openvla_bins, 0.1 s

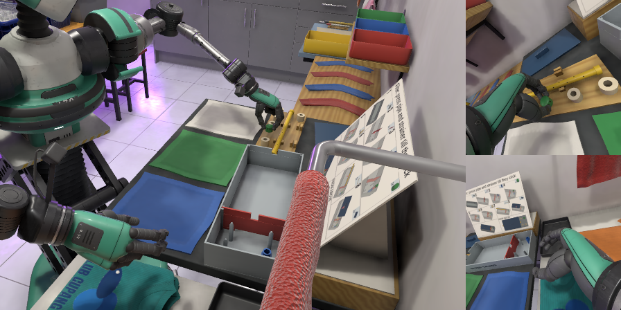R -152 132 648, 40 15 90, 83 35 -43, 50, tips 15 14 125, 24 79 126, 6 79 125, -10 40 66, -21 39 60. L 123 -100 1247, 7 83 56, -100 3 9, 17, tips 15 -31 124, 24 -63 125, 6 -63 125, -10 -42 56, -22 -41 51. Base. Camera 664, 4 -82 -57

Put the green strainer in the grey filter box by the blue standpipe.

128 128 128 128 128 128 134 128 128 128 128 128 128 128 128 128 128 128 128 128 128 128 128 121 116 128 129 129 6 128 128 128 128 128 128 128 128 128 128 128 128 128 128 128 128 128 128
